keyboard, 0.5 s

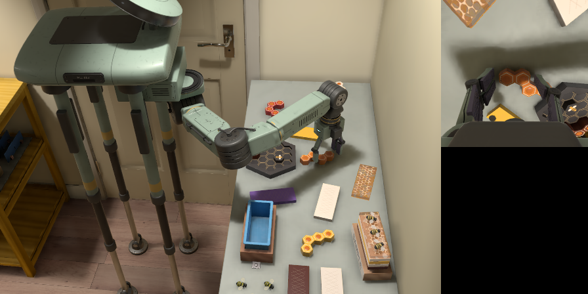R 284 1208 1259, 0 100 0, -87 0 -49, 76. Base. Camera 1242, -4 68 73, 100 6 0

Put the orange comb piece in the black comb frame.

> f6 x20
